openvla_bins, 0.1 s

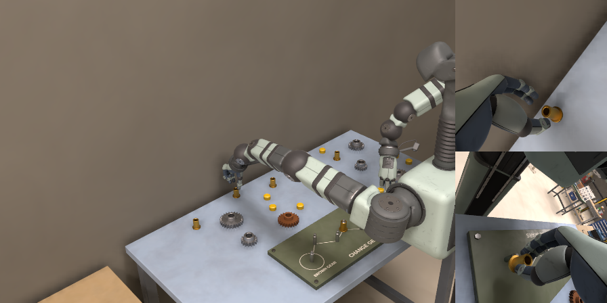R 526 131 1861, 7 85 52, -29 51 -81, 13, tips 13 24 104, 20 50 105, 5 50 105, -8 36 47. L 27 113 2031, 7 85 52, 52 42 -75, 34, tips 12 -16 105, 20 -62 105, 6 -63 105, -8 -34 55. Base. Camera 1209, -6 -85 -52

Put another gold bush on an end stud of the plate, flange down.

128 131 125 127 125 127 2 128 128 128 128 128 128 128 128 128 128 128 128 128 128 128 128 128 128 110 128 128 128 128 128 128 128 128 128 128 128 128 128 128 128
